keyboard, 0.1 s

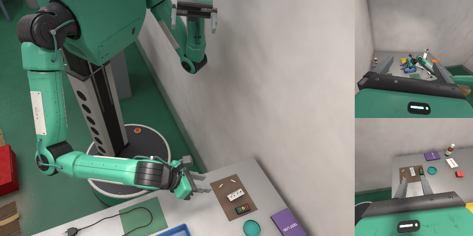R 86 778 400, 78 60 18, 32 -13 -94, 37. L 49 427 735, -5 15 -99, -100 -9 4, 110. Camera 969, 0 76 66, 100 0 0

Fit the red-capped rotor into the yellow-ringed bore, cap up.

R> d18 f14 w4 e1 j2
